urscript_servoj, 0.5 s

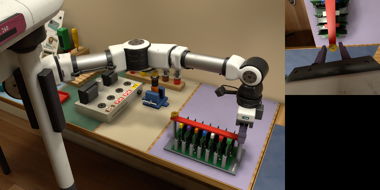R joints 51 91 86 57 91 93 167, 359 -657 125, 0 0 -100, 100 -8 0, 40. Torso joints 639. Base. Camera -398 -576 751, 80 25 -55, 27 -96 -4
servoj([0.8972, 1.5860, 1.5075, 0.9876, 1.5937, 1.6284, 2.9079])
rq_move(162)
set_torso([0.639])
set_base([0.000, 0.000, 0.0000])

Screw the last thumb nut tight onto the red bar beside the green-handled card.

servoj([0.8953, 1.6175, 1.4935, 0.9915, 1.5797, 1.6539, 2.9069])
set_base([0.000, 0.000, 0.0001])
